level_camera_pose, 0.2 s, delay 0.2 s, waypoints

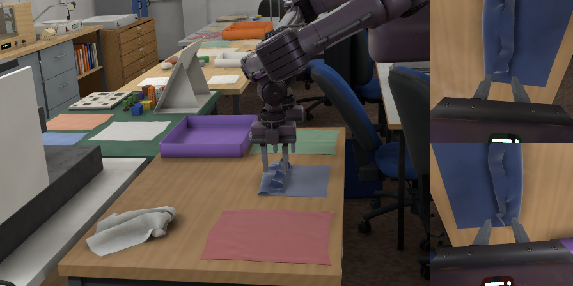R 164 552 1735, 0 100 0, -98 0 20, 40. L 123 552 1571, 0 100 0, 98 0 -21, 40. Base. Camera 618, -2 29 96, 100 7 0
R541638684500600500402500520040 L531638643500600500598500479040 B500500500

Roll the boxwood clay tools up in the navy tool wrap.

R541641685500600500402500521052 L531638643500600500598500480040
